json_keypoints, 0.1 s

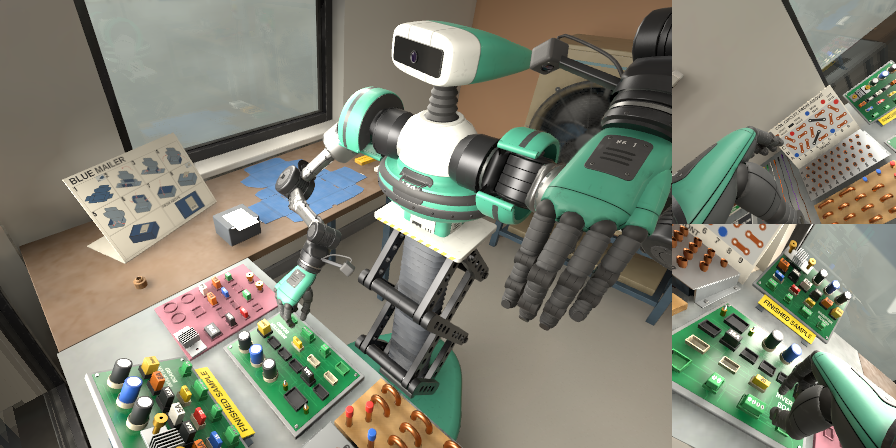R 413 -70 61, 1 2 -100, 100 -1 1, 9, tips 16 30 125, 15 63 126, 7 44 69, -10 41 61, -22 41 56. L 438 388 539, 0 0 -100, -100 0 0, 96, tips 15 12 123, 21 -106 124, 4 -106 125, -13 -107 122, -28 -104 102. Base. Camera 775 449 783, -56 -60 -57, -73 69 0
{"right": {"points": [411.6, -72.3, 181.0, 398.6, -70.2, 60.8, 427.5, -70.5, 61.2], "thumb": [15.5, 29.5, 124.6], "index": [15.2, 63.0, 125.9], "middle": [6.8, 43.8, 68.5], "ring": [-9.7, 40.9, 61.4], "little": [-21.6, 40.6, 55.6]}, "left": {"points": [438.4, 388.4, 659.0, 380.5, 388.2, 539.0, 496.5, 388.3, 539.0], "thumb": [15.1, 12.0, 123.1], "index": [21.1, -105.7, 124.2], "middle": [4.0, -106.2, 125.3], "ring": [-12.5, -106.9, 121.5], "little": [-28.1, -104.4, 102.2]}, "base": [0.0, 0.0, 0.000]}

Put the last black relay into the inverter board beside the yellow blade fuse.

{"right": {"points": [441.9, -114.4, 189.7, 426.9, -113.2, 69.5, 458.8, -113.3, 69.8], "thumb": [15.6, 27.6, 124.6], "index": [14.8, 65.7, 126.0], "middle": [6.8, 43.8, 70.1], "ring": [-9.7, 40.9, 63.0], "little": [-21.6, 40.6, 57.4]}, "left": {"points": [438.6, 387.9, 659.0, 380.6, 387.7, 539.0, 496.6, 387.8, 539.0]}, "base": [-0.1, 0.1, 0.000]}
